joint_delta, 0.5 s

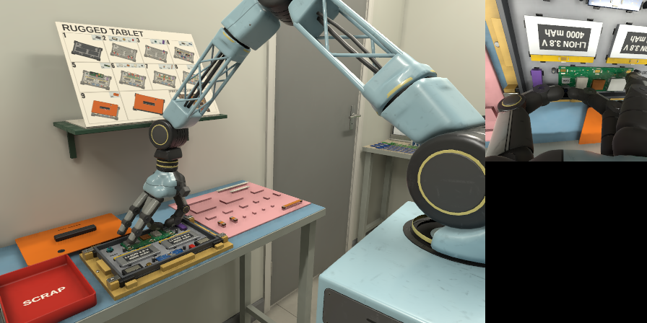R joints 12 46 22 99 -19 35 -67, 761 81 31, 5 10 -99, 8 99 10, 6, tips 0 -16 158, 30 111 168, 0 13 160, -30 111 167. Torso joints 478. Base. Camera -9 570 461, 66 -71 -25, -73 -68 0

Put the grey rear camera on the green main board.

R500500500500500500500506t500497500i500504497m500504500r500504497 B500500500
